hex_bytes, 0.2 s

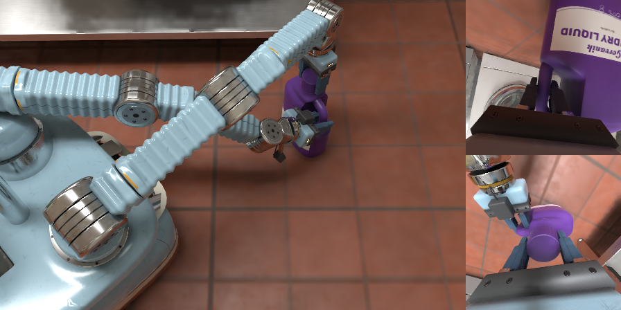R 173 1072 841, 0 100 0, -56 0 83, 57. L 209 1180 786, 75 46 48, -54 0 84, 26. Camera 1341, -3 86 50, 100 3 0

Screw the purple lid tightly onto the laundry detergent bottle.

8018038058037EBD3D7E38007FF800800800800FFF
